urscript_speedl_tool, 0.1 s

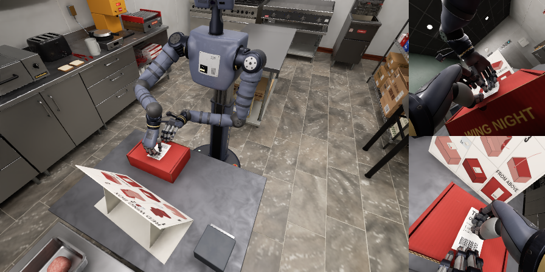R -229 745 638, 15 98 14, -42 19 -89, 3, tips 15 38 124, 21 56 125, 4 55 125, -12 57 122, -28 58 109. L -205 728 707, -33 50 -80, 19 87 46, 18, tips 15 -29 124, 21 -62 125, 4 -62 125, -12 -63 122, -27 -65 109. Base. Camera 845, 0 70 71, 100 0 0

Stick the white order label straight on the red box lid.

speedl(in_tool([0.000, 0.000, 0.000, 0.00, 0.00, 0.00]), a=5) # right
rq_move(217) # right
set_thumb([0.000, 0.000, 0.000]) # right
set_index([0.000, 0.000, 0.000]) # right
set_middle([0.000, 0.000, 0.000]) # right
set_ring([0.000, 0.000, 0.000]) # right
set_little([0.000, 0.000, 0.000]) # right
speedl(in_tool([0.002, 0.003, -0.013, 0.00, 0.00, 0.00]), a=5) # left
rq_move(213) # left
set_thumb([0.002, -0.012, -0.001]) # left
set_index([0.000, 0.000, 0.000]) # left
set_middle([0.000, 0.000, 0.000]) # left
set_ring([0.000, 0.000, 0.000]) # left
set_little([0.000, 0.000, 0.000]) # left
set_base([0.000, 0.000, 0.00])
